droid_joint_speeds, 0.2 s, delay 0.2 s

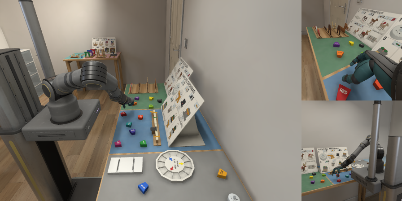R joints -146 -65 -123 135 14 -23 -45, 330 272 836, -25 42 -87, 84 53 2, 23, tips 13 15 105, 13 64 106, 5 36 63. Torso joints 580. Base. Camera 484 -692 1386, 0 88 -47, 100 -2 -2

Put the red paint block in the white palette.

[0.19, -0.20, -0.18, -0.03, -0.20, 0.19, -0.10, 0.54, 0.000, 0.000, 0.000, 0.000, 0.000, 0.000, 0.000, 0.000, 0.000, 0.000, 0.000, 0.000, 0.00]
